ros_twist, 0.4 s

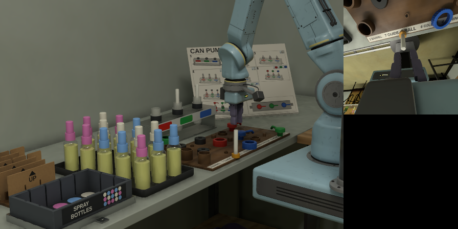R 393 6 904, 1 0 -100, 8 -100 0, 19. Base. Camera -595 1309 1298, 67 -71 -22, -73 -69 -2

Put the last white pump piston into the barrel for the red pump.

twist: {linear: {x: -0.002, y: 0.005, z: -0.031}, angular: {x: 0.00, y: 0.00, z: 0.00}}
gripper: {position: 0.019}
cmd_vel: {linear: {x: 0.000, y: 0.000}, angular: {z: 0.000}}
